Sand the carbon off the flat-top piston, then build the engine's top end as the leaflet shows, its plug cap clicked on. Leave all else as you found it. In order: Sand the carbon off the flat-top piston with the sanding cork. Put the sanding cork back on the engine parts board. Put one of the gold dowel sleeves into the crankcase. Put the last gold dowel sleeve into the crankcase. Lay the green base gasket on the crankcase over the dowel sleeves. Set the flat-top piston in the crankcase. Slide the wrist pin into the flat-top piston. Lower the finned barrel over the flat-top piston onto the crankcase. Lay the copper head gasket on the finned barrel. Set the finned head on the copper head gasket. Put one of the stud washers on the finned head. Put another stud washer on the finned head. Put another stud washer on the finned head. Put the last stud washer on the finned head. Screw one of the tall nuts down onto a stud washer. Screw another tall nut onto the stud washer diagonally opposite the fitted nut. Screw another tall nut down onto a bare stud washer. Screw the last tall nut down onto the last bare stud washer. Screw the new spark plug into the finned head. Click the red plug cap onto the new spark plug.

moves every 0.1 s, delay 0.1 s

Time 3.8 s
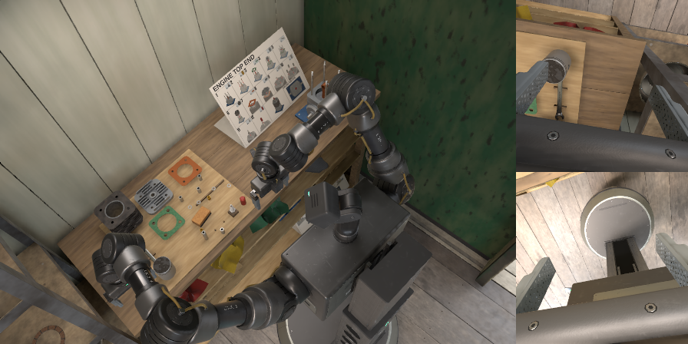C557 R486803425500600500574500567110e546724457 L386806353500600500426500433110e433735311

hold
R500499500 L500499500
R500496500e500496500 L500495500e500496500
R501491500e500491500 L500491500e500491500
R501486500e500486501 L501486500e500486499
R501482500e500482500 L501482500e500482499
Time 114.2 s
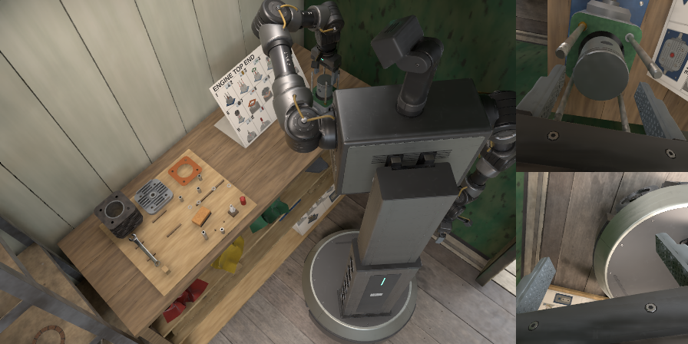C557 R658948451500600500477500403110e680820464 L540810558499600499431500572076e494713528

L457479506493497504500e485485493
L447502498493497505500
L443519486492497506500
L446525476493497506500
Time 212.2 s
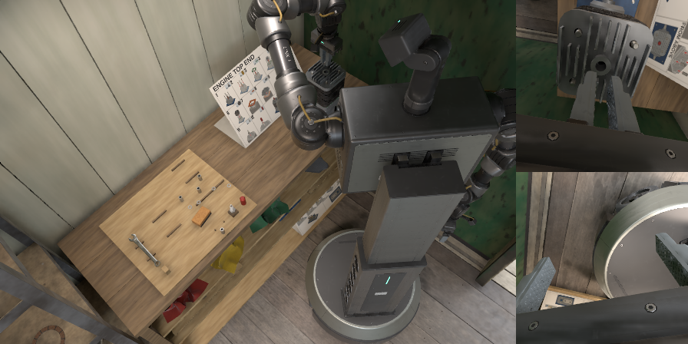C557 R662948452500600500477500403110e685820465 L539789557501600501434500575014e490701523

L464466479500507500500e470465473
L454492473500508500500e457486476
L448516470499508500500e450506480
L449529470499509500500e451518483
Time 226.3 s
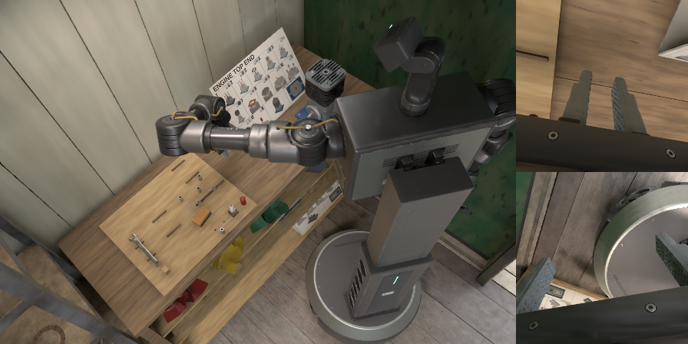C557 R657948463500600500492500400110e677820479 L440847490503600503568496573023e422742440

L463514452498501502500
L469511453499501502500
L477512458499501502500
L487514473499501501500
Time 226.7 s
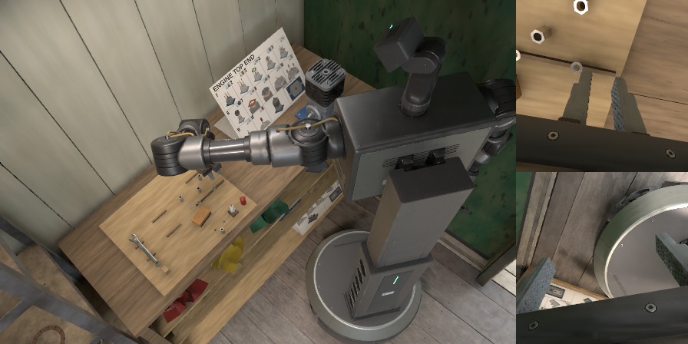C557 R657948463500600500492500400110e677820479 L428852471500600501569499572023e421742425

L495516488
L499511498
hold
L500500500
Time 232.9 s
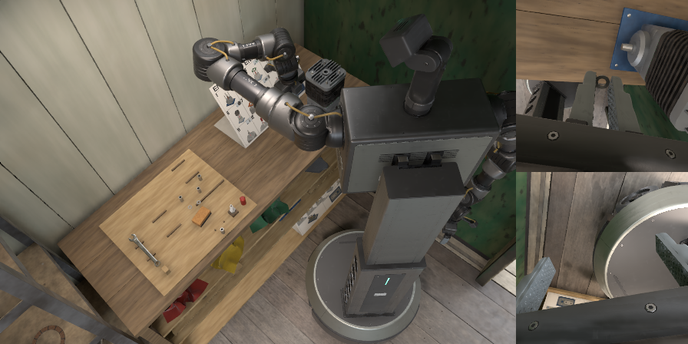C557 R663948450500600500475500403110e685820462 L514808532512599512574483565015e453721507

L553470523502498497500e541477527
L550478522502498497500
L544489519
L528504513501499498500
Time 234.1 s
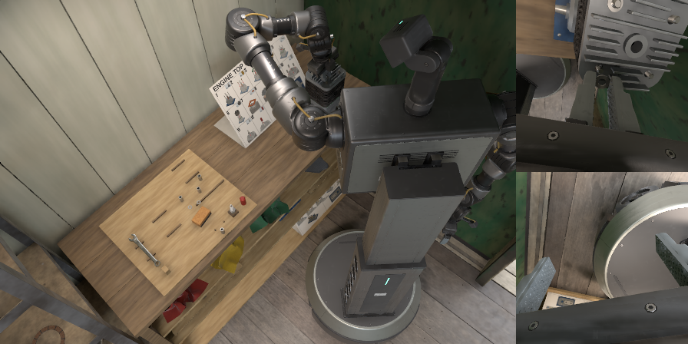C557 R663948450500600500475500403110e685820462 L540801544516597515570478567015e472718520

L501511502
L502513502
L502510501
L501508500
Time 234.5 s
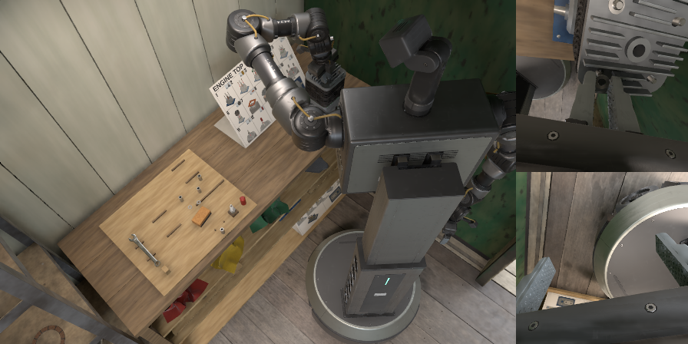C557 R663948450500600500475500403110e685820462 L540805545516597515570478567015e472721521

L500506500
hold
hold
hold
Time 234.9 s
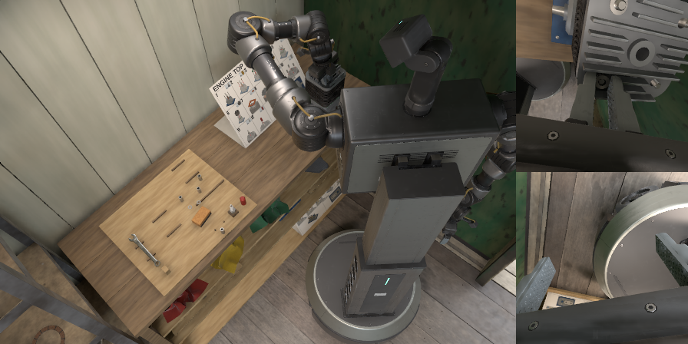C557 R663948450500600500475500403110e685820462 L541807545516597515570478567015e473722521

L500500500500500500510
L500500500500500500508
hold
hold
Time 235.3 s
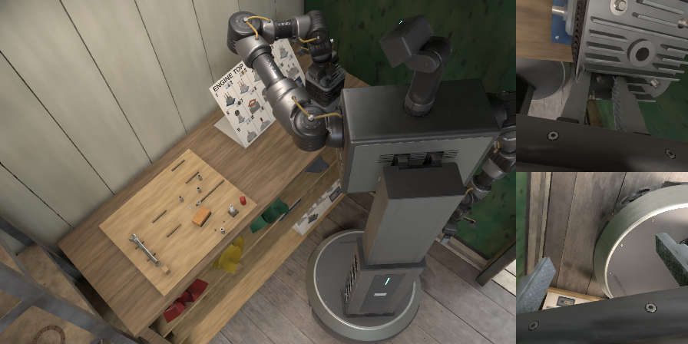C557 R663948450500600500475500403110e685820462 L541807545516597515570478567024e472722521

L499494500
L499483500
L490473499500501501500
L475468498
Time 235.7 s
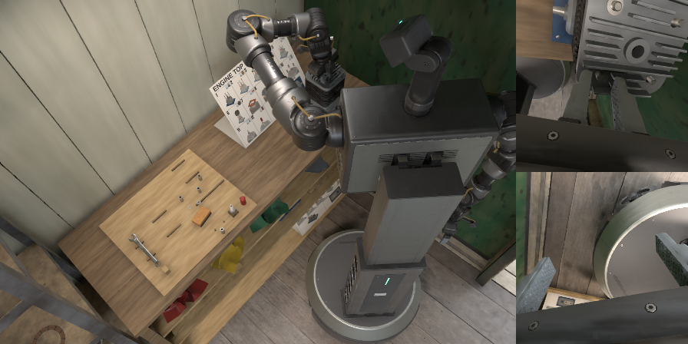C557 R663948450500600500475500403110e685820462 L539801545516598515571478567023e471718520

L457476495499502502500e467484476
L444493491498503502500e457495470
L438511486498503502500e454507467
L439521482498503502500
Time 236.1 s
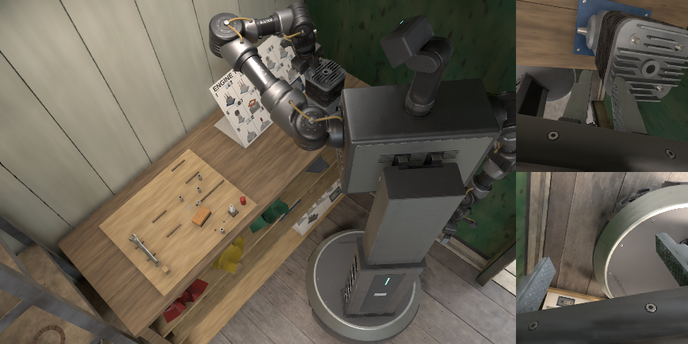C557 R663948450500600500475500403110e685820462 L519797541514598513574481565023e455716508

L443526479498503503500
L447530476498503503500
L451534474499502503500
L454539472499502503500
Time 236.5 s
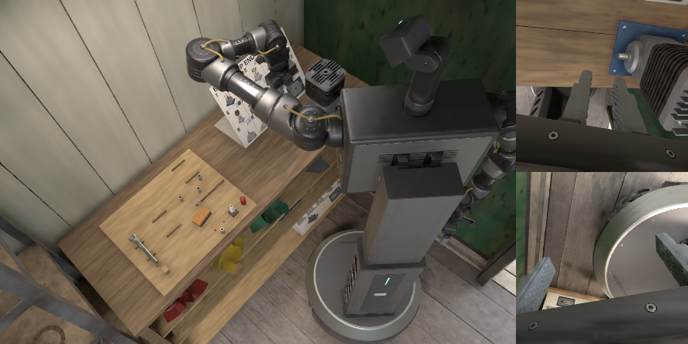C557 R663948450500600500475500403110e685820462 L497809531511599510577485562023e440725492

L461542475499502503500
L470543479499502502500
L481537486499502502500e492516488
L490529492e497511496
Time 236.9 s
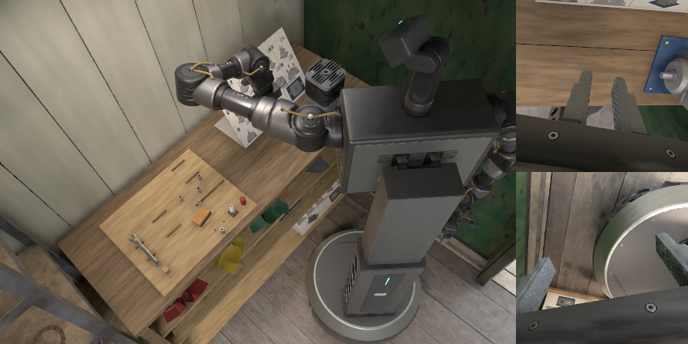C557 R663948450500600500475500403110e685820462 L484826521509599508579488560023e433734482

L497517498
L500508499
hold
hold
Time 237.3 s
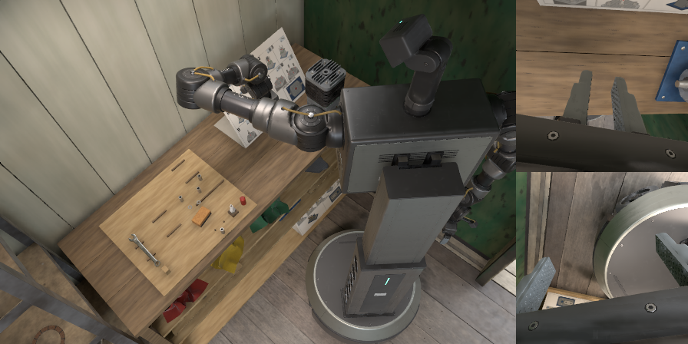C557 R663948450500600500475500403110e685820462 L484830521508599508579489560023e433736483

hold
B500500501
B500500510
B500500527
L499500499 B500500546
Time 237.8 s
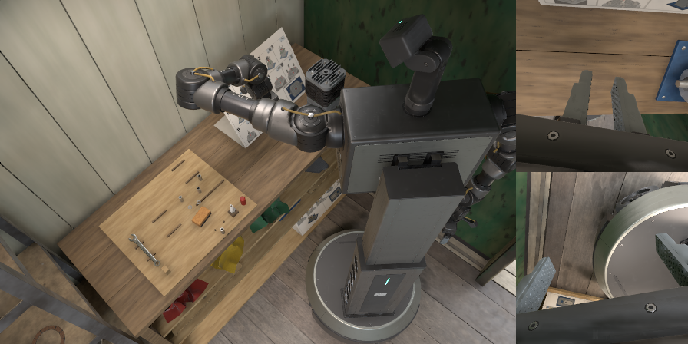C557 R663949451500600500477500403110e684820465 L482830519508599508578489561023e431736478

R499499501 B500500559
L497500498 B500500562
B500500558
B500500547
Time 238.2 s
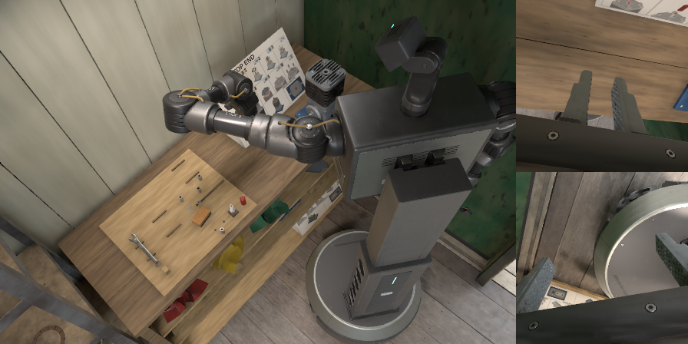C557 R656948464500600500494500400110e675820483 L467830500506599509567489574023e424736450

L502500501 B500500530
R501501499 L502500502 B500500512
L502500502
hold
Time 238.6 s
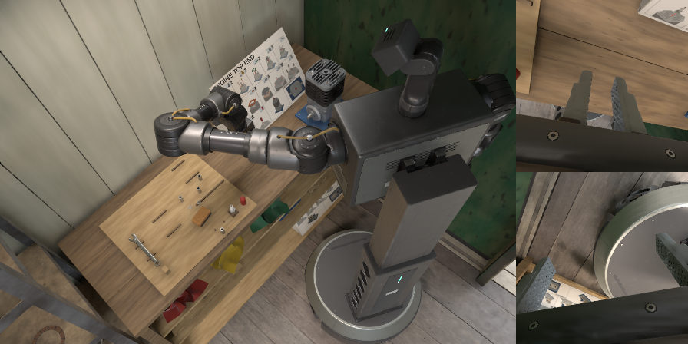C557 R653948470500600500501500400110e671820487 L461830492506599510561489578023e423736442

hold
hold
L496493498
L490488497
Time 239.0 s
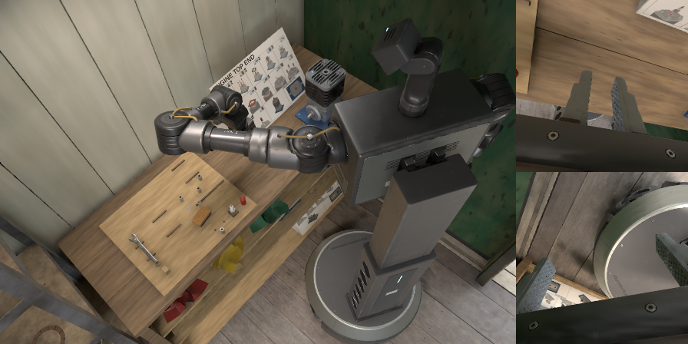C557 R653948469500600500501500400110e672820487 L462830492506599510561489578023e422736442

L477498493499501501500
L464514487498502501500
L456527482498503501500
L454531479498503502500
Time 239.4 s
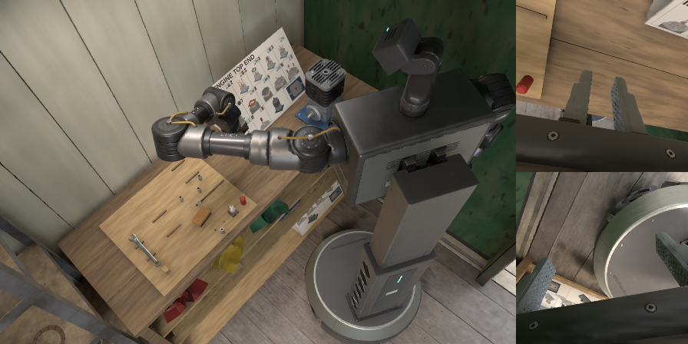C557 R653949469500600500501500400110e672820487 L453830489505600508562490578023e421736435

L454531475498503502500
L456528473498502502500
L457524469498502502500
L457521466498503503500
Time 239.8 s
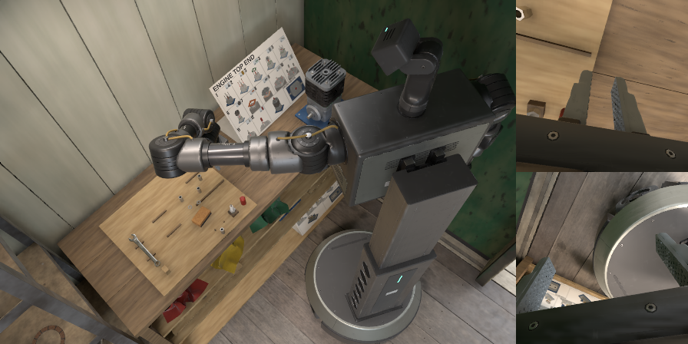C557 R653948469500600500501500400110e672820487 L433844477503600505566494575023e420741422

L458516461498503502500
L461511459498502502500
L469511462499502502500
L479515468499502501500
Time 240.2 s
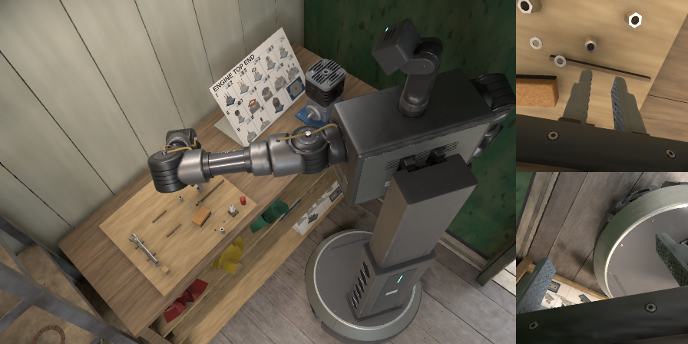C557 R653948469500600500501500400110e672820487 L417850460501600501569498573023e421742411

L488517481499501501500
L495516492
L499510499
hold
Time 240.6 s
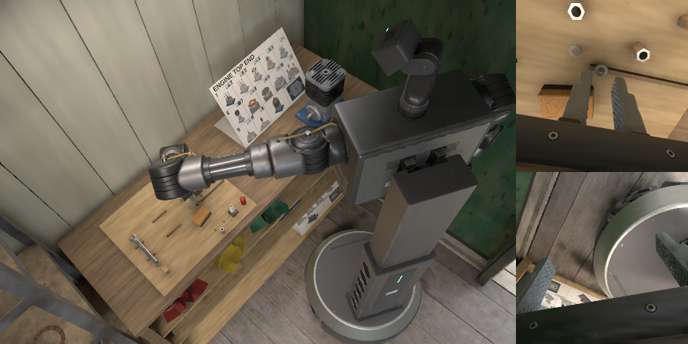C557 R653948469500600500501500400110e672820487 L413857453500600500570500572023e421743411

hold
hold
hold
L501508500
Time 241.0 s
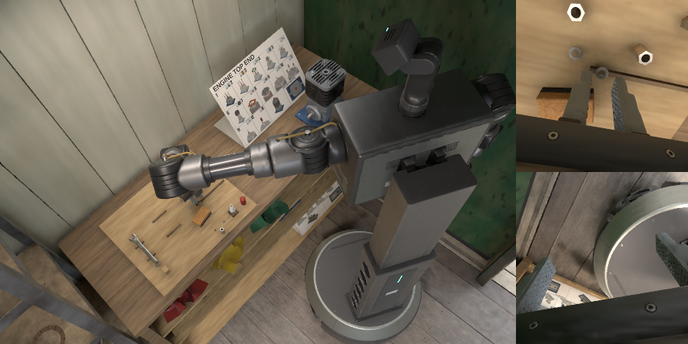C557 R653948469500600500501500400110e672820487 L413857453500600500570500572023e421743411

L501516500
L500517499
L500512500
L500506500
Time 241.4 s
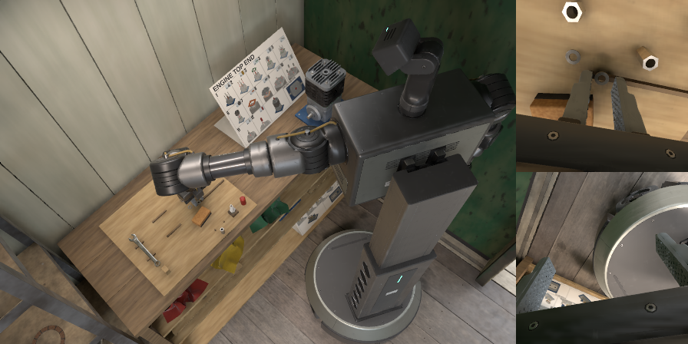C557 R653948469500600500501500400110e672820487 L413862453500600500570500572023e421745414

hold
hold
hold
L500501500500500500488
hold
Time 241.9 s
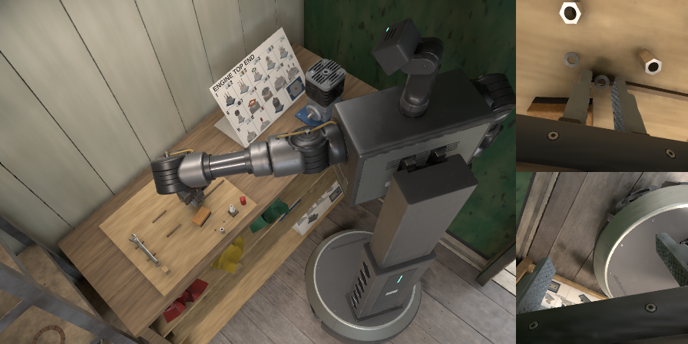C557 R653949469500600500501500400110e672820487 L413863453500600500570500572023e421745414

hold
hold
L500495500
L501485501
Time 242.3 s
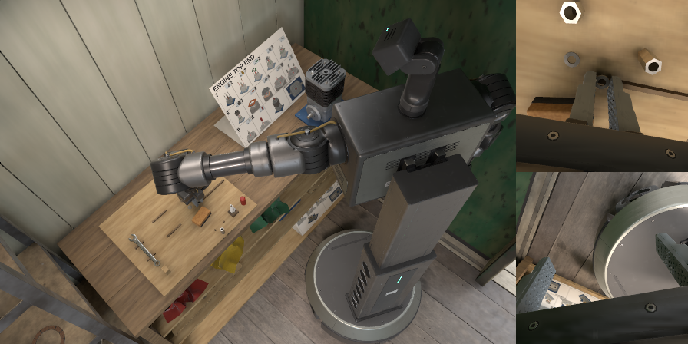C557 R653949469500600500501500400110e672820487 L413863453500600500570500572015e421745414

L508473506499499500500
L520464515498498501500
L532465526498498501500
L542472534498498501500
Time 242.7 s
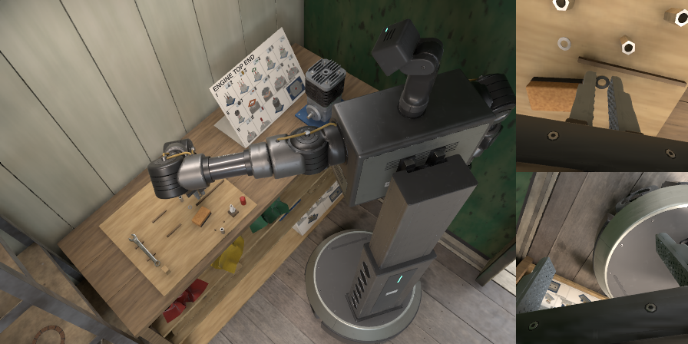C557 R653948469500600500501500400110e672820487 L420850459499600499568502573015e421742412

L547479538497498501500e499497540
L548483540497498502500e501497550
L548483539497497502500e505498556
L549483538497497501500e509498559
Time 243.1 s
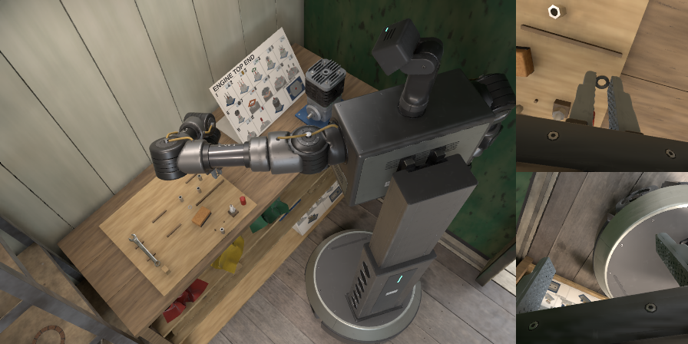C557 R653948470500600500501500400110e672820487 L438842475496600495566506575015e421741431

L549481538498497501500e513494560
L548480538498498501500e517492560
L546479537498498501500e521484561
L541481532498498501500e524482554
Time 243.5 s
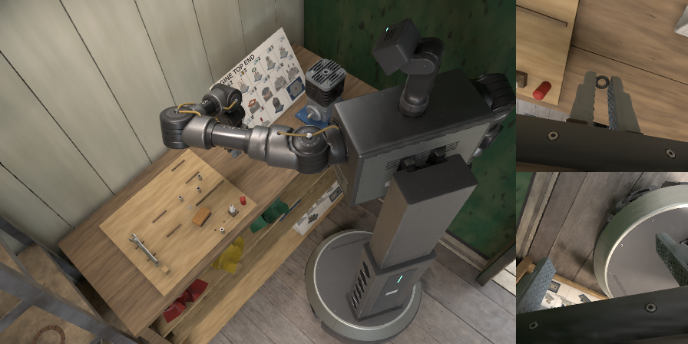C557 R653948469500600500501500400110e672820487 L457834491495600492563509577015e427737456

L532487525499498501500e522481543
L523495517e518489530
L512501509e511494517
L504502503e506501507
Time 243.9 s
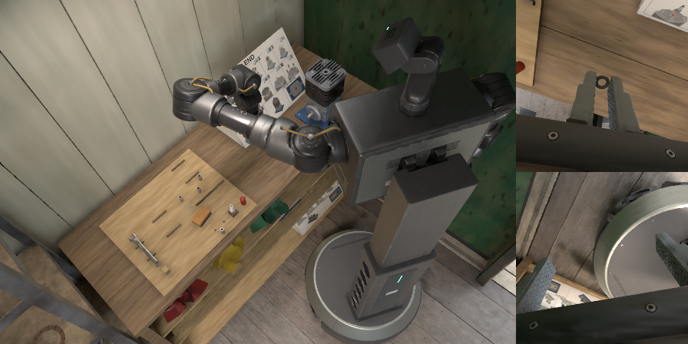C557 R653949469500600500501500400110e672820487 L467831500494599491561511578015e434732470

L500500501500500500500
hold
hold
B500500499
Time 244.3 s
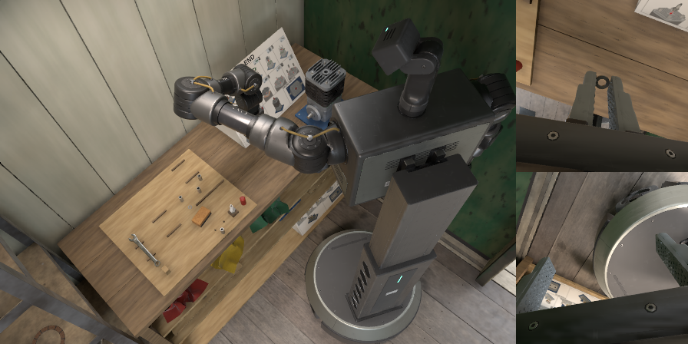C557 R653948469500600500501500400110e671820487 L467831500494599491561511578015e434732470

B500500490
B500500473
L501500501 B500500454
R501500499 B500500442
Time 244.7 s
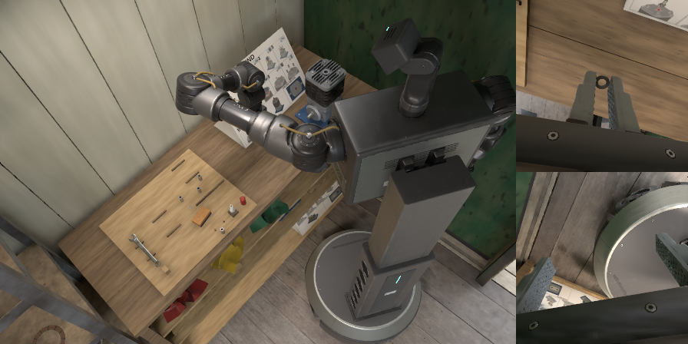C557 R655948466500600500496500400110e673820484 L471831505494599491565511575015e435732474

L503500502 B500500438
B500500442
R500500500 B500500453
B500500471
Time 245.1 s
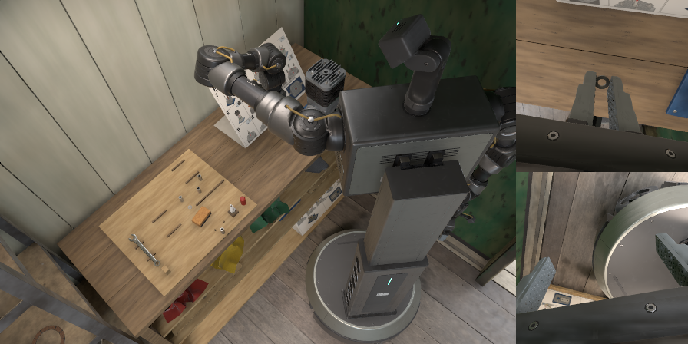C557 R663949451500600500478500403110e684820464 L489831525492599492578511562015e450732504

L498500499 B500500489
R499500501 L497500499
L498500499
hold
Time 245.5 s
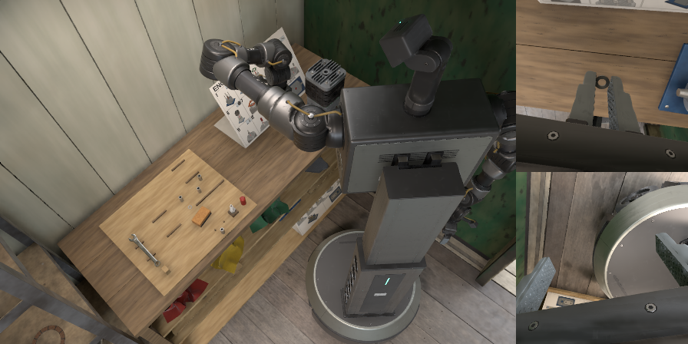C557 R663948450500600500476500403110e685820462 L491831527492599493579511560015e451732506

hold
L502490500
L504480500
L512467501499499501500e510471506
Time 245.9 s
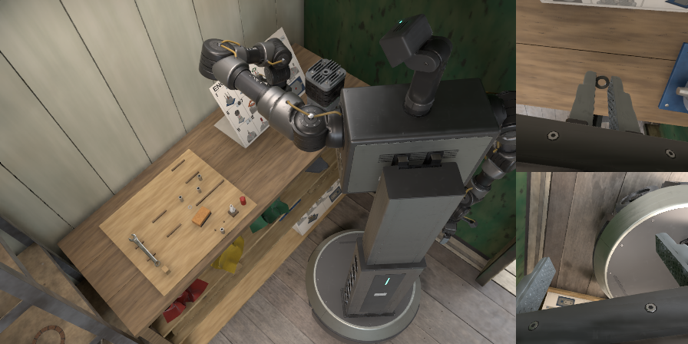C557 R663949450500600500476500403110e685820462 L491827527492599493579511560015e451730506

L521461502499498502500e522462513
L534459506498498502500e534456519
L543463509498498502500e540461521
L548469514498498502500
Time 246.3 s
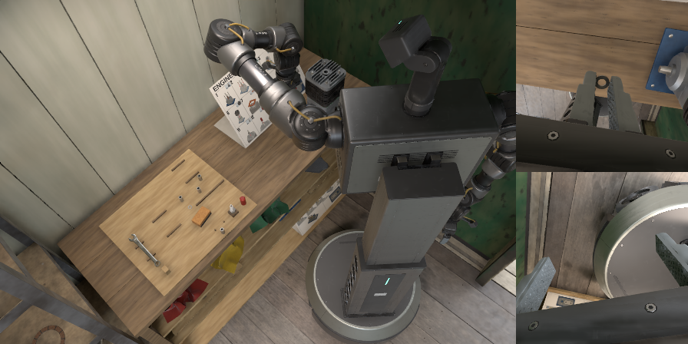C557 R663949450500600500476500403110e685820462 L503812529490599491577514562015e462714513

L550474516498498502500e552475522
L551479519498497502500e557475520
L551482522499497502500e558481517
L552485524499498502500e556490515
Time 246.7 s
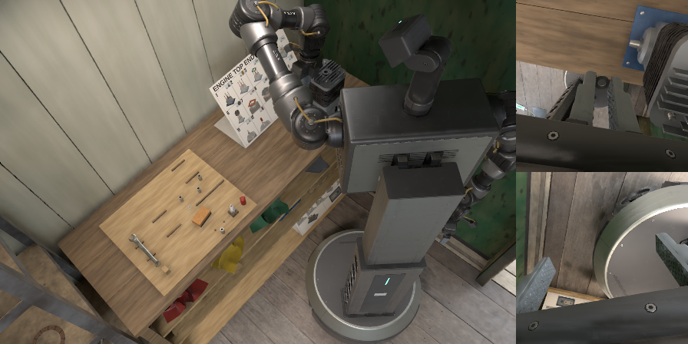C557 R663948450500600500476500403110e685820463 L524803538487598488574518565015e485705522

L551487526499498502500e556496513
L550491528499498501500e561494509
L548494530499498501500e564494505
L542498528499498501500e559500503
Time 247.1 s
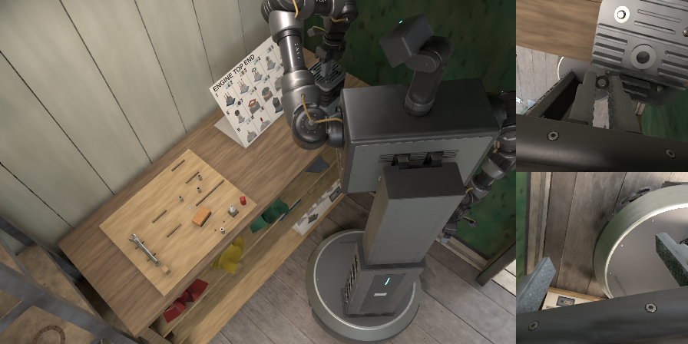C557 R663949450500600500476500403110e685820463 L544798550485598485572521566015e510702527

L535501524500499501500
L524506518500499501500
L513508512
L504507505
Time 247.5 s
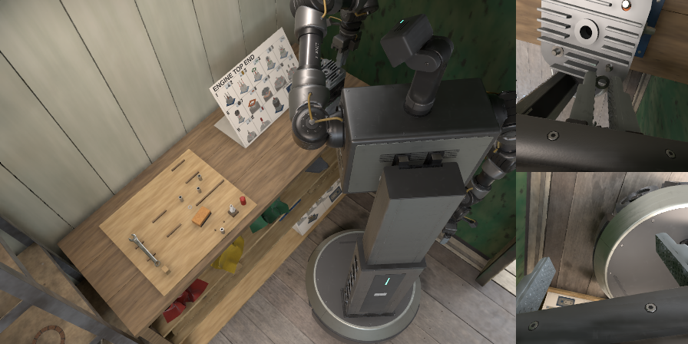C557 R663949450500600500476500403110e685820462 L555800558483597484570523567015e525706529

hold
hold
hold
hold
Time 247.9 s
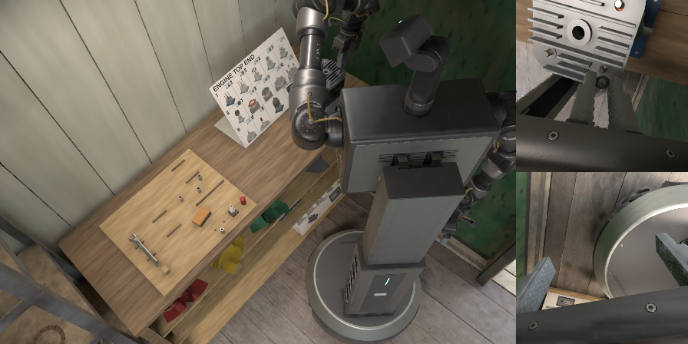C557 R663949450500600500476500403110e685820462 L555801559484597484570523567015e526707529

L498505499
L495510497
L495512497
L497511498
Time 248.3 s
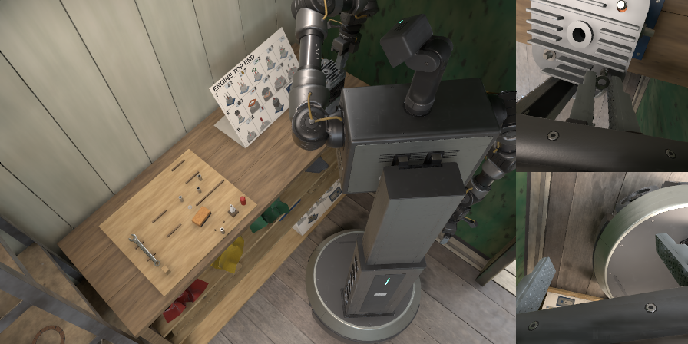C557 R663949450500600500476500403110e685820462 L554804558484597484570523567015e524709529

L499508499
L501506500
L501503500
hold
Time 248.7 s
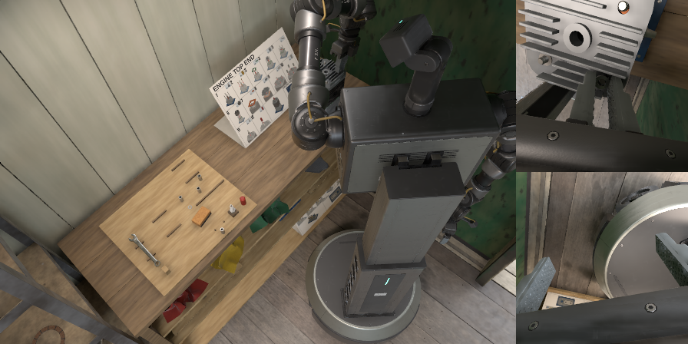C557 R663949450500600500476500403110e685820462 L554807558484597484570523567015e524710530

hold
L499500500500500500510
L499500500500500500508
hold
hold
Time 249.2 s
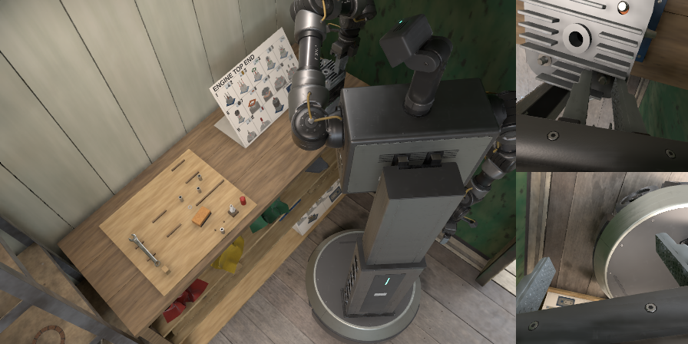C557 R663949450500600500476500403110e685820462 L553807558484597484570523567023e524710530

L500499500
L500490500
L500477500
L499462499501500499500
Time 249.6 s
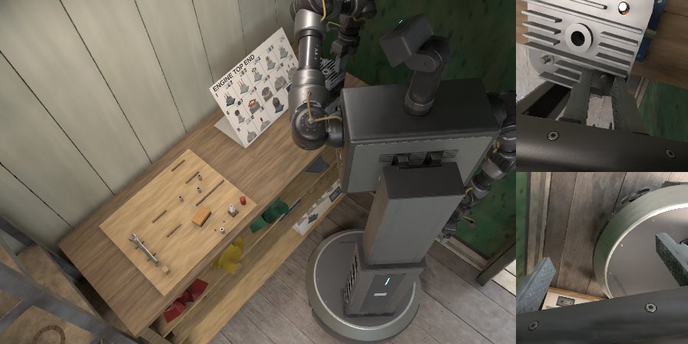C557 R663949450500600500476500403110e685820462 L553803558484597484570523567023e524708529

L497450499
L491443500501500499500e493458483
L484447500501501499500e490456480
L468470498e472470486
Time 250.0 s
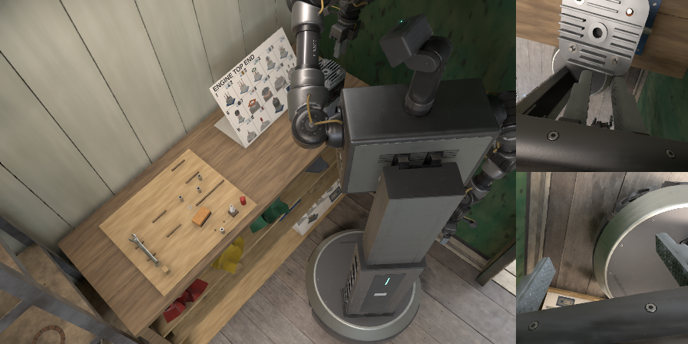C557 R663949450500600500476500403110e685820463 L550781558485598486571520567023e520692523

L455500495501500499500e456491496
L449526493500500498500e446512504
L451539492501500498500
L456545490501501498500
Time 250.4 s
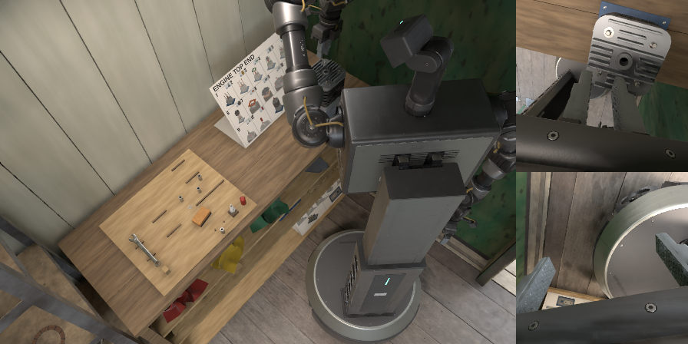C557 R663948450500600500476500403110e685820462 L531788554487598488572518567023e500693522

L460544487
L461543484501500499500
L460543483502500499500e452534497
L457543481502500498500e449538493
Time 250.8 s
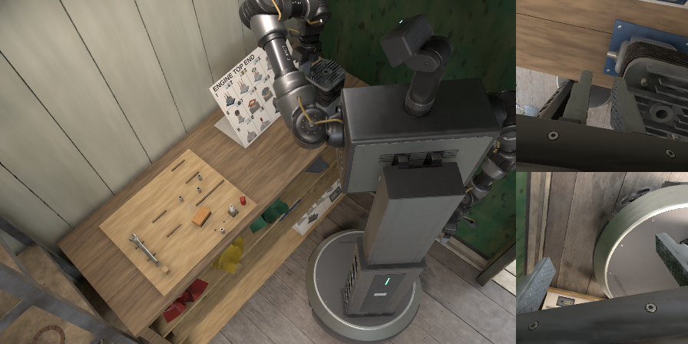C557 R663949450500600500476500403110e685820462 L515806548489599489572515567023e482705521

L455541480e453534489
L456538477501501499500e453534484
L458534475501501499500e454533480
L463529475
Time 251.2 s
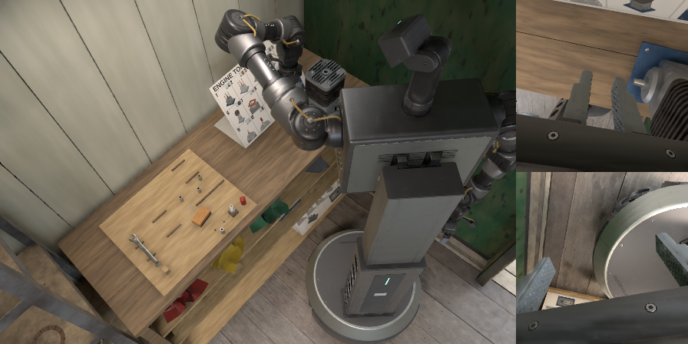C557 R663948450500600500476500403110e685820463 L499820539491599491573513567023e467716517

L468524477501500499500e467522479
L477519483e475521483
L485515489e483517488
L494508496
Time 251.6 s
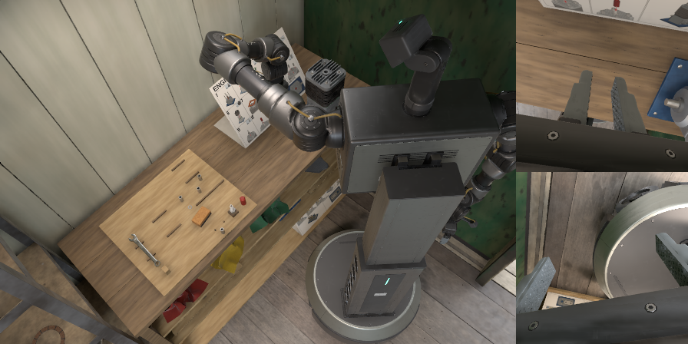C557 R663948450500600500476500403110e685820462 L487830530492599492574511567023e452728507

hold
hold
hold
hold
